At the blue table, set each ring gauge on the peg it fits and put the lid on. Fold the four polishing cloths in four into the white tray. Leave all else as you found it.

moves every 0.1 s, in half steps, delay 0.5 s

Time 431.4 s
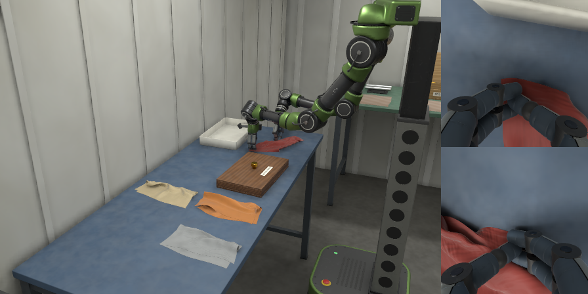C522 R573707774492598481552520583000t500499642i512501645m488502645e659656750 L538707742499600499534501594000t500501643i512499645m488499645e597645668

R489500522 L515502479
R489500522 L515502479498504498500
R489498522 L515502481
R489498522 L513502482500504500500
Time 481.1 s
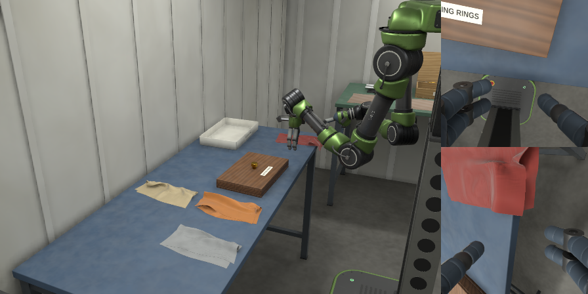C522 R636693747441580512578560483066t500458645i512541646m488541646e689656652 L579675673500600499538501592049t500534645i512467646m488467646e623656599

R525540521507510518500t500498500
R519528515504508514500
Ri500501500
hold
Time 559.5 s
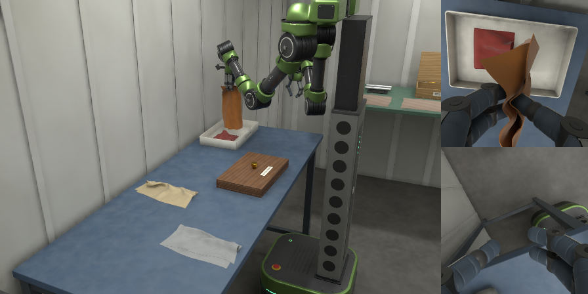C522 R608665852501600499574498432030t500476646i512523647m488523647e622660770 L510641796500600500538500593000t500505643i512494645m488494645e541635719

L508526514500502500500
L511524516
L511524518
L511522518
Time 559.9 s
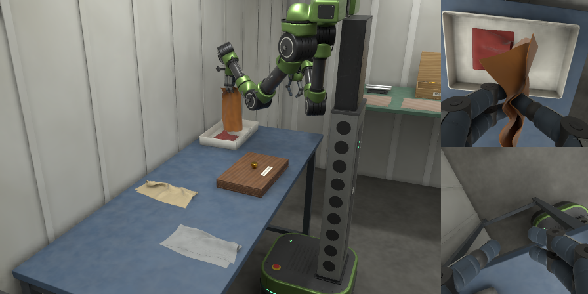C522 R608665852501600499574498432030t500476646i512523647m488523647e622660770 L510644797500600500540500592000t500505643i512494645m488494645e541635719

L511522520
L511520522
L513520524
L513520524
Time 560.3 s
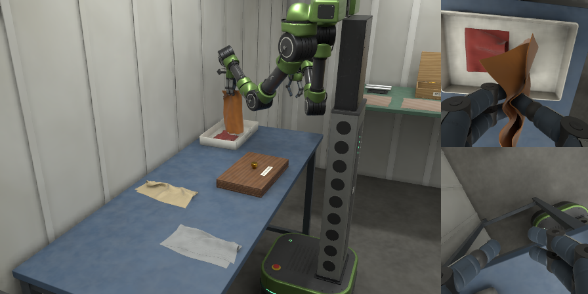C522 R608665852501600499574498432030t500476646i512523647m488523647e622660770 L512648800500600500541500591000t500505643i512494645m488494645e543636719

L515520525
L515520525
L513520526
L513522526
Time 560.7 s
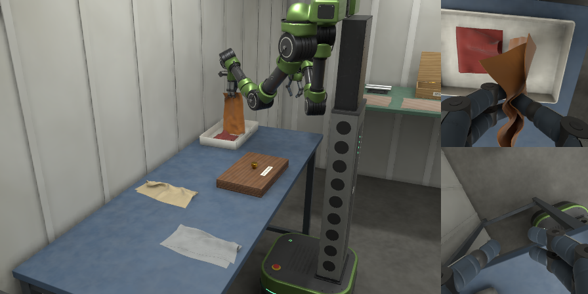C522 R608665852501600499574498432030t500476646i512523647m488523647e622660770 L514653804500600499541500591000t500505643i512494645m488494645e544635720

L513522526
L515524525
L515524527
L515526527
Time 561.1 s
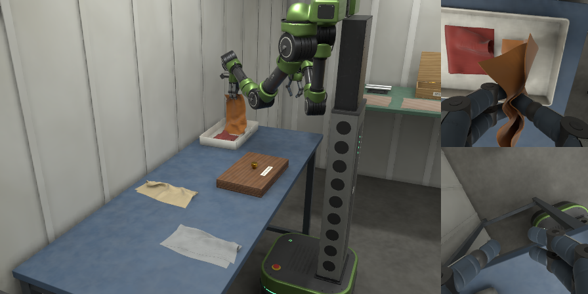C522 R608665852501600499574498432030t500476646i512523647m488523647e622660770 L516656809500600499541500591000t500505643i512494645m488494645e545635722

L515524527
L515524527
L515524527
L515526527
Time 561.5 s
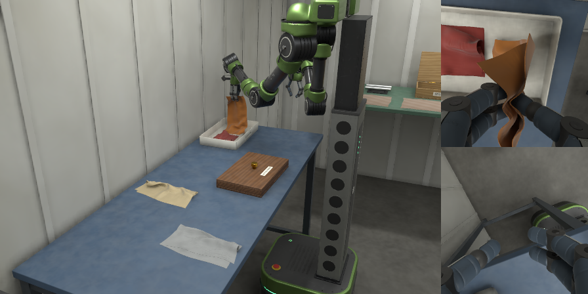C522 R608665852501600499574498432030t500476646i512523647m488523647e622660770 L518661814500600499541500591000t500505643i512494645m488494645e546633724

L515526525
L513526524
L513526522
L511526520
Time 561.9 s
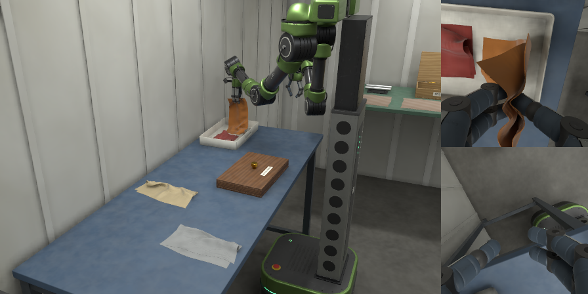C522 R608665852501600499574498432030t500476646i512523647m488523647e622660770 L520665819500600499541500591000t500505643i512494645m488494645e547632726

L511526520
L511526520
L511526520
L508518512
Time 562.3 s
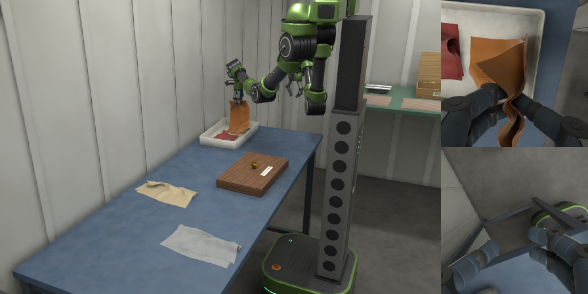C522 R608665852501600499574498432030t500476646i512523647m488523647e622660770 L523670824500600499541500591000t500505643i512494645m488494645e548629729

hold
hold
hold
hold
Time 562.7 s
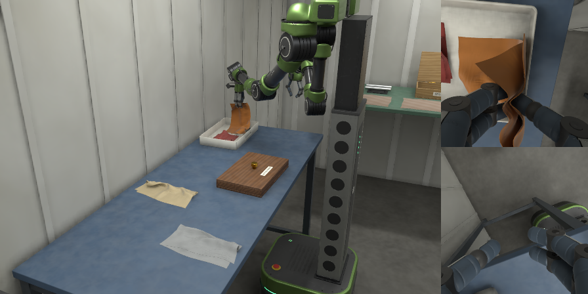C522 R608665852501600499574498432030t500476646i512523647m488523647e622660770 L524675828500600499541500591000t500505643i512494645m488494645e549627731

hold
hold
hold
hold
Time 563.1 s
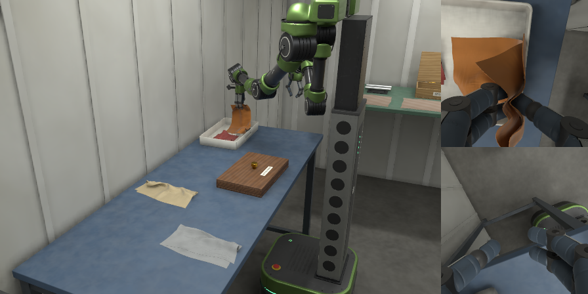C522 R608665852501600499574498432030t500476646i512523647m488523647e622660770 L525677829500600500541500591000t500505643i512494645m488494645e549626733

hold
L493504482510500496500
L487510466520500491500
L480516451528500489500
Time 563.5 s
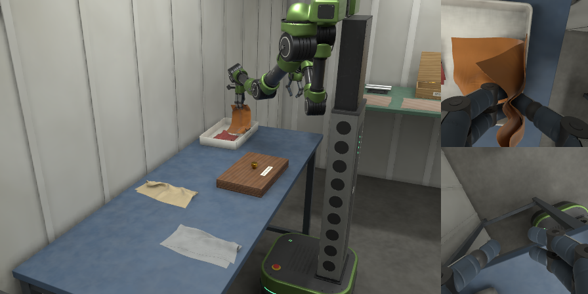C522 R608665852501600499574498432030t500476646i512523647m488523647e622660770 L525677829500600500541500591000t500505643i512494645m488494645e549626733

L482516449530500489500
L482518449528500489500
L482520453526500489500
L482522455524500489500
L482524457524500489500
L482526457524500489500
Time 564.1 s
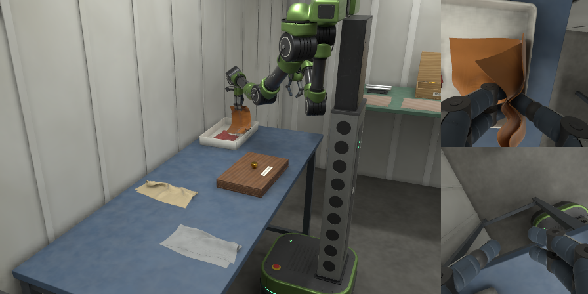C522 R608665852501600499574498432030t500476646i512523647m488523647e622660770 L523678826504600509541490591000t500505643i512494645m488494645e549633726

L485526459522500489500
L487526462518500491500
L487526466514500494500
L489528470510500496500
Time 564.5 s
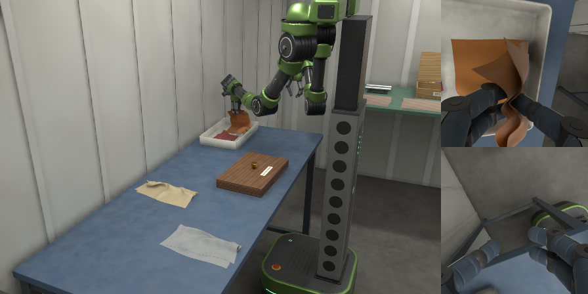C522 R608665851501600499574498432030t500476646i512523647m488523647e622660770 L520682818510596524540474588000t500505643i512494645m488494645e549642713

L489528472508500496500
L491528474508500498500
L491526474508500498500
L495518480
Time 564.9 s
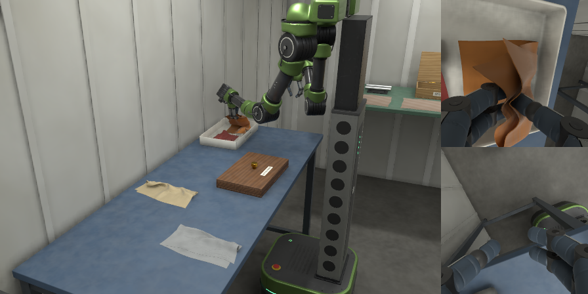C522 R608665851501600499574498432030t500476646i512523647m488523647e622660770 L517686811516592536538460584000t500505643i512494645m488494645e549647704

hold
hold
hold
hold
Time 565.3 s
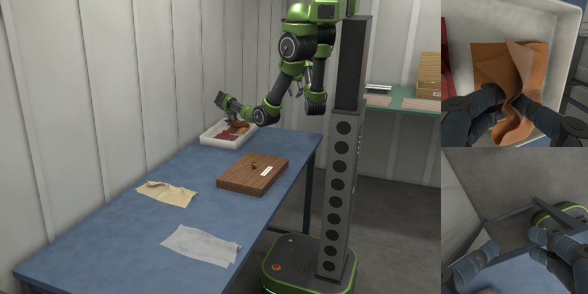C522 R608665852501600499574498432030t500476646i512523647m488523647e622660770 L515691807519589542536454581000t500505642i512494645m488494645e550649700

hold
hold
hold
hold
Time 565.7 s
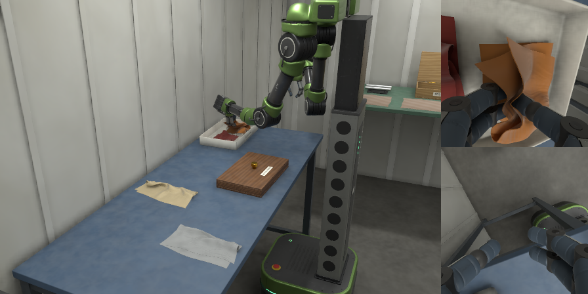C522 R608665851501600499574499432030t500476646i512523647m488523647e622660770 L514694805519588544536452580000t500505642i512494645m488494645e550650698

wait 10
L500506496
L500514496
L500520496
L500522496
L500520496
L500518496
L502512496
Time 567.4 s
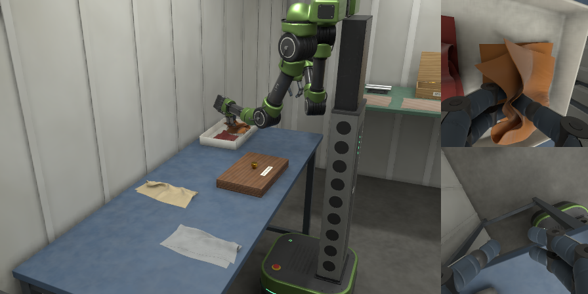C522 R608665852501600499574498432030t500476646i512523647m488523647e622660770 L514694805519588543536452580000t500505642i512494645m488494645e550650698

hold
hold
hold
hold
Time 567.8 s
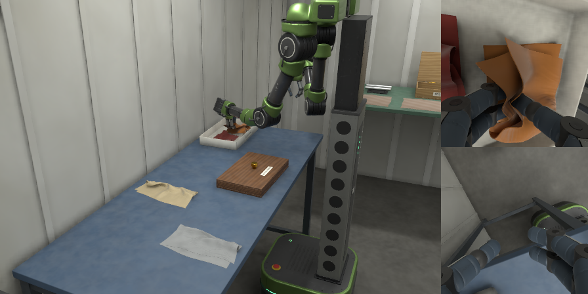C522 R608665852501600499574498432030t500476646i512523647m488523647e622660770 L514698805519588543536452580000t500505642i512494645m488494645e550650698

hold
L500498498t500488493i500510495m500510495
Lt500498498i500501498m500501498
Lt500511502i500490501m500490501
Lt500517503i500486502m500486502
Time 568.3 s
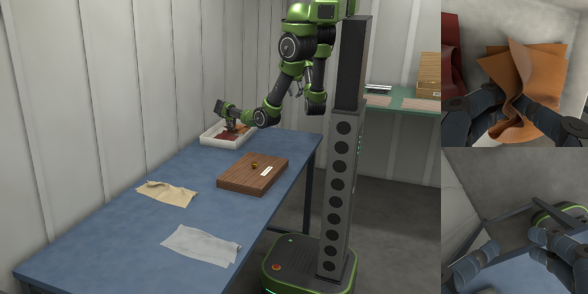C522 R608665852501600499574498432030t500476646i512523647m488523647e622660770 L514700805519588543536452580000t500505642i512494645m488494645e550650698

Lt500518503i500485502m500485502
Lt500510502i500492501m500492501
Lt500503501
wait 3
L498494490
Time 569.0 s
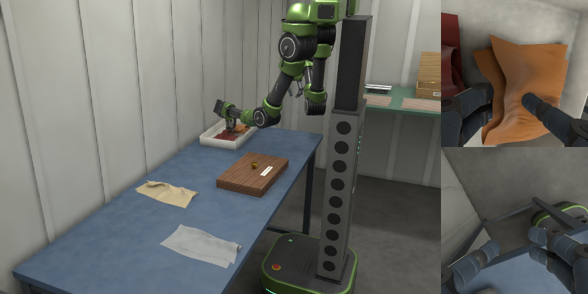C522 R608665852501600499574498432030t500476646i512523647m488523647e622660770 L514700805519588543536452580020t500519645i512482646m488482646e550650698

L493488482498500500500
L491484474496500502500
L491482472494500502500
L491482474
L489478476494500502500t500504500i500496500m500496500
L485470484490500504500
L484460493482500509500
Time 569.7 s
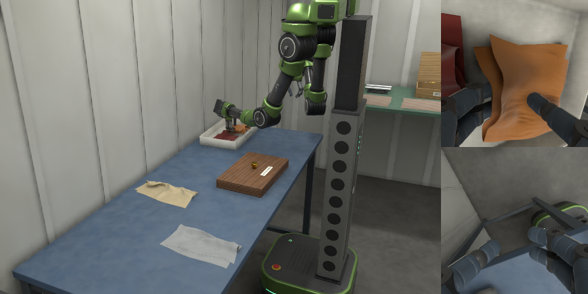C522 R608665852501600499574498432030t500476646i512523647m488523647e622660770 L514699804519588543536453580026t500522646i512479646m488479646e550650697

L478446507474500511500t500509500i500491500m500491500
L477436515468500513500t500504500i500496500m500496500
L471424521466498513500t500510500i500489500m500489500
L469418523467494515500t500503500i500497500m500497500
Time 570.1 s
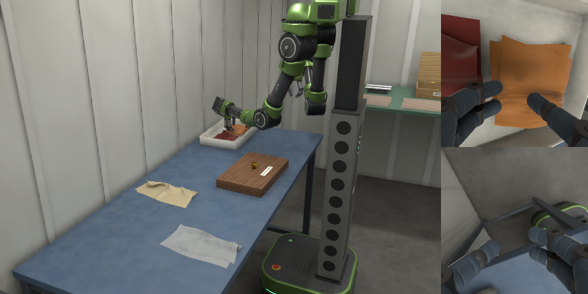C522 R608665851501600499574498432030t500476646i512523647m488523647e622660770 L512696799518590541537455582027t500523646i512478646m488478646e550651696

L465410525467492515500t500510500i500490500m500490500
L467412523468492513500t500510500i500490500m500490500
L477436515478494509500
L490466506
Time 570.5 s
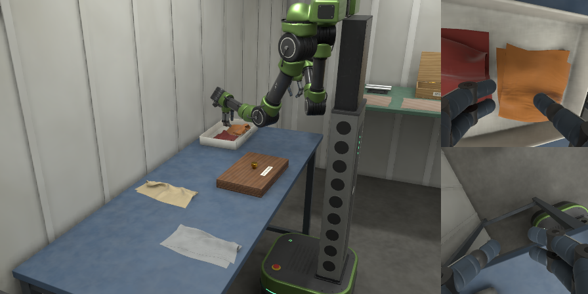C522 R608665851501600499574498432030t500476646i512523647m488523647e622660770 L508688800513595528539469587042t500530646i512471647m488471647e547648701

hold
hold
hold
hold
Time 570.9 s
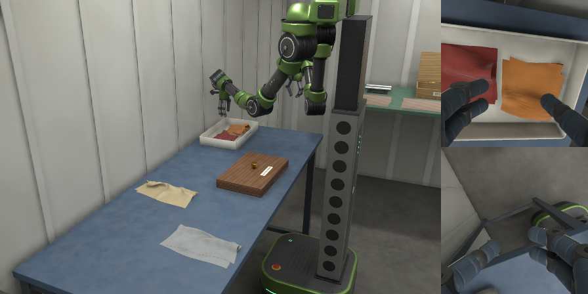C522 R608665852501600499574498432030t500476646i512523647m488523647e622660770 L502674804504599509537490592060t500539646i512462647m488462647e542639713

B495504500
B487512500
B476521501
B468529501
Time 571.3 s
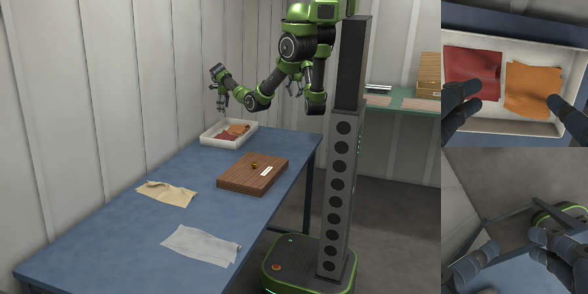C522 R608665852501600499574498432030t500476646i512523647m488523647e622660770 L500670805502600504536495593069t500544646i512457647m488458647e540637716

B460535501
B455540501
B451543501
B450545501
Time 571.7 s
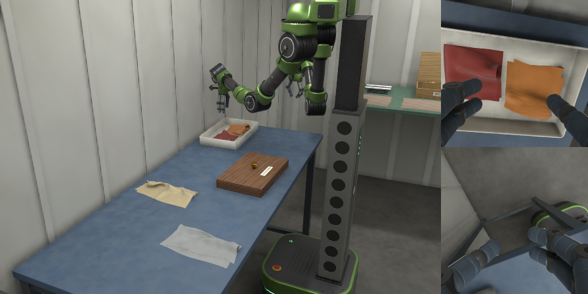C522 R609666850501600498574498432030t500476646i512523647m488523647e623660768 L501671803502600504536496593069t500544646i512457647m488458646e542637714

B451543501
B454540502
B459536502
B466530501
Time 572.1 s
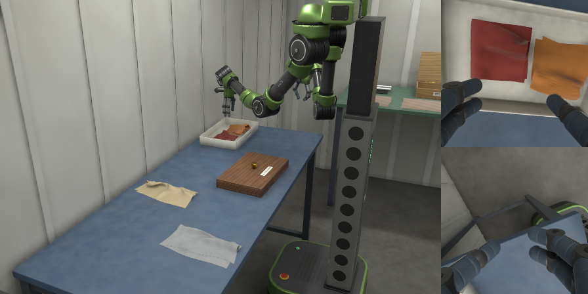C522 R617665829501600499574499433030t500476646i512523647m488523647e631660748 L510670782502600505536495593069t500544646i512457647m488458646e550637694

B475523500
B484514500
B493507500
B496506500
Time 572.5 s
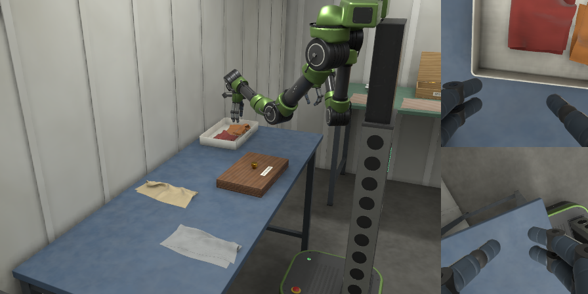C522 R628665804501600499574499433030t500476646i512523647m488523647e642660724 L520670757502600505536495593069t500544646i512457647m488458646e560637669

B493514500
B486525500
L503492484 B480536500
B475544499
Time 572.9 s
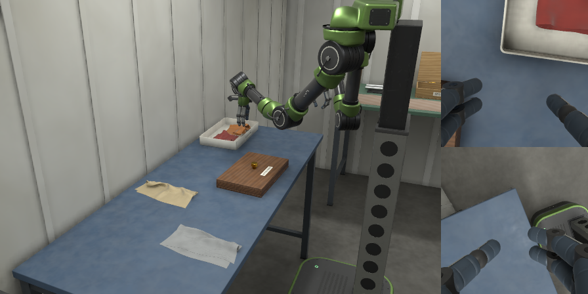C522 R634664790501600499574499433030t500476646i512523647m488523647e648660710 L526669742501600505535495593069t500544646i512457647m488457646e566636655

B472551499
B469556499
B467559499
B467560499
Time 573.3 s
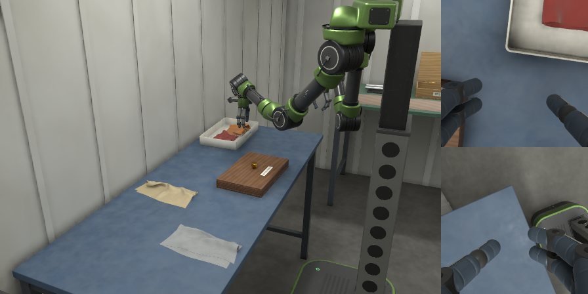C522 R633666787501600498574498433030t500476646i512523647m488523647e648660704 L526671739502600504536496593069t500544646i512457647m488457646e567637649

B467559499
B468557500
B470553500
B474548499
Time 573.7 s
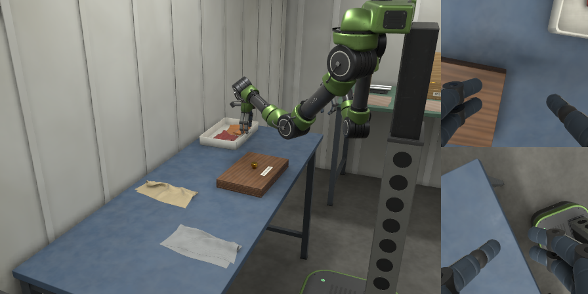C522 R636665761501600499574499433030t500476646i512523647m488523647e650660680 L528670713502600505536495593069t500544646i512457647m488457646e569637625

B478540499
B483531500
B489520500
B495510500
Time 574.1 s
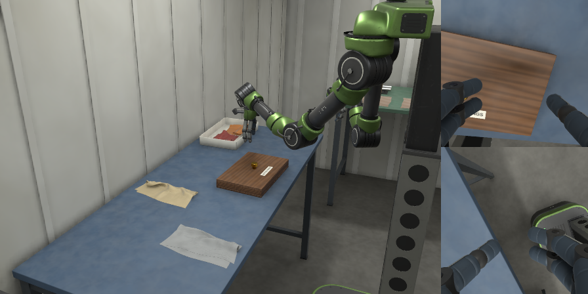C522 R638665733501600499574498433030t500476646i512523647m488523647e653660652 L531670686502600505536495593069t500544646i512457647m488457646e571637598

hold
hold
hold
hold
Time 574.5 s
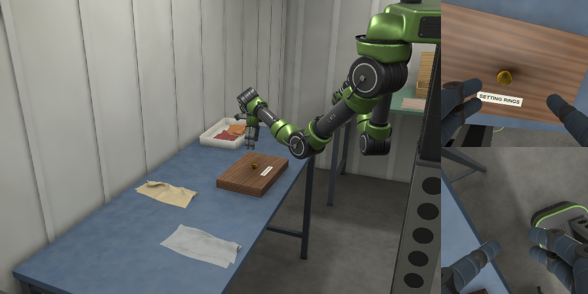C522 R640665713501600499574499433030t500476646i512523647m488523647e654660633 L532670666502600505536495593069t500544646i512457647m488457646e572636578

hold
hold
hold
hold
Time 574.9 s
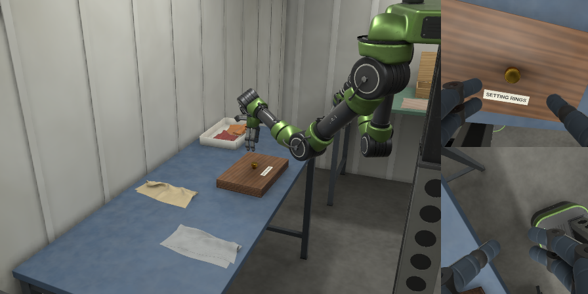C522 R640665711501600499574498433030t500476646i512523647m488523647e654660630 L532670664502600505536495593069t500544646i512457647m488457646e572636575

L489500460500490500500t500499500i500502500m500502500
L477498421498478500500t500497499i500503500m500503500
L466500385498470500500t500490499i500508500m500508500
L464498379498468500500t500495500i500505500m500505500
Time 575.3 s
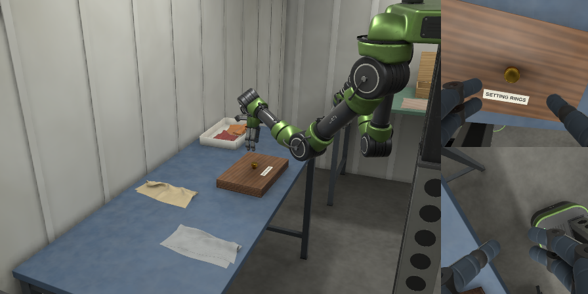C522 R640665710501600499574499433030t500476646i512523647m488523647e654660630 L532670663502600505536495593069t500544646i512457647m488457646e572637575

L466500379498468500500t500496500i500504500m500504500
L466500383496468500500t500491499i500508499m500508499
L466500383496470500500t500497500i500502500m500502500
L464498385496470500500t500492499i500506499m500506499
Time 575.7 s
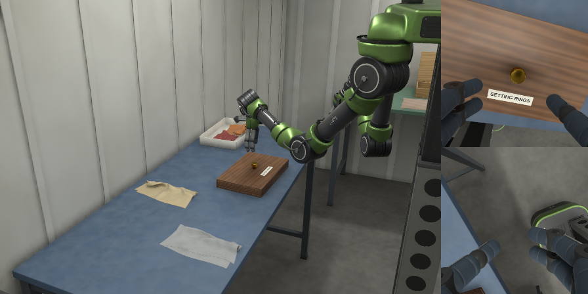C522 R640665711501600499574498433030t500476646i512523647m488523647e654660630 L531670659501600504531495595067t500543646i512459647m488459647e573639572

L464498383496470500500t500501501i500500501m500500501
L464500381496468500500t500499500i500502500m500502500
L466500381496468500500t500498500i500502500m500502500
L466500381496468500500t500498500i500504500m500504500
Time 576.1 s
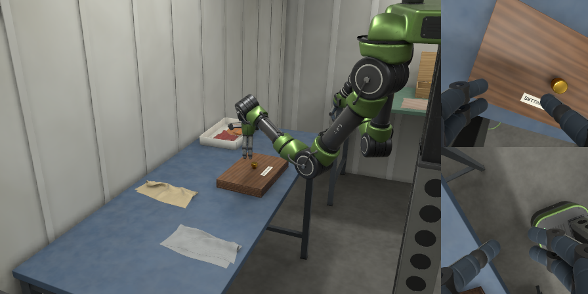C522 R640665710501600499574499433030t500476646i512523647m488523647e654660630 L524670638501600504512496599053t500535645i512465646m488465646e576647559

L466500383496468500500t500495500
L468504383498468500500t500498500
L470508383498468500500t500497500i500502500m500502500
L472512381498468500500t500491498i500508499m500507499
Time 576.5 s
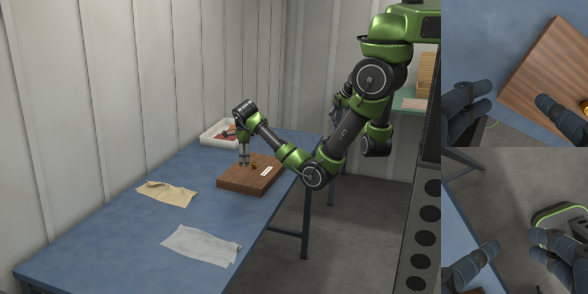C522 R640665711501600499574498433030t500476646i512523647m488523647e654660630 L517670618500600502494498600046t500531645i512468647m488468646e578652549

L476516381498468500500t500499500i500501500m500501500
L478518381498466500500t500494499i500505499m500505499
L480520383498466500500t500500501i500502500m500502500
L480520383498466500500t500498500m500502500
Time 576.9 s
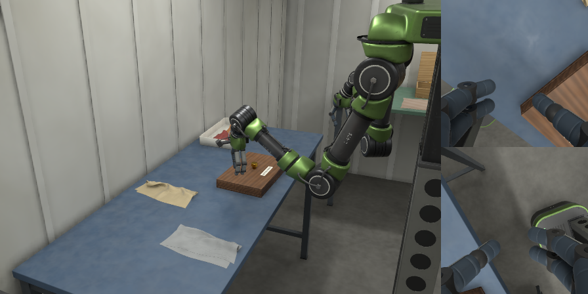C522 R640665711501600499574498433030t500476646i512523647m488523647e654660630 L511670598500600501475499597039t500528645i512472646m488472646e581654541

L480520383500468500500t500492498i500507499m500507499
L480520381500468502500t500497501i500504501m500503501
L478522381498468502500t500498501m500503501
L480522383498466500500t500499502i500503501m500503501
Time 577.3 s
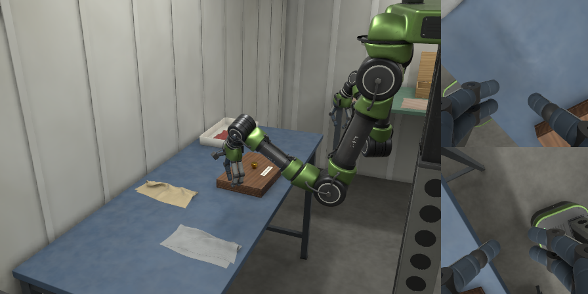C522 R640665711501600499574499433030t500476646i512523647m488523647e654660630 L506673578500600500456500590031t500523645i512475646m488475646e585657533

L480524387498466500500t500497500i500505500m500505500
L480524391500468500500t500495500i500505500m500505500
L483528401498474500500t500495500i500505500m500505500
L485534410498482500500t500495500i500505500m500505500
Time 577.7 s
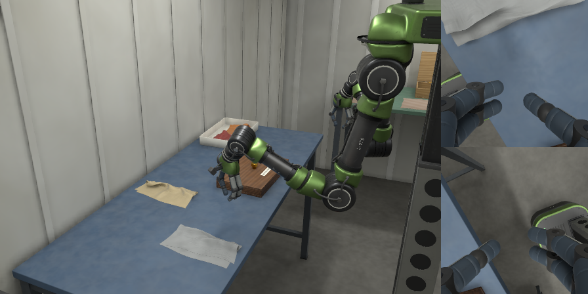C522 R640665711501600499574499433030t500476646i512523647m488523647e654660630 L502676558500600501439499579019t500517644i512481646m488481646e589658528

L487538422498488502500t500495500i500505500m500505500
L490538432498492502500t500495500i500505500m500505500
L494526454t500495500i500505500m500505500
L497514476500498500500t500496500i500506500m500505500
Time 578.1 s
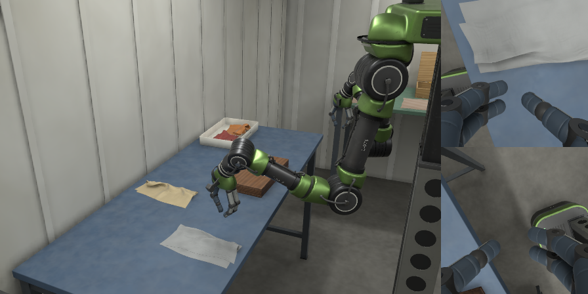C522 R640665711501600499574499433030t500476646i512523647m488523647e654660630 L498681538500600501425500566014t500516645i512485647m488484647e591658525

Lt500498499i500502499m500502499
Lt500492496i500507497m500506497
L502498500t500486493i500511495m500511495
Lt500481490i500515493m500515493
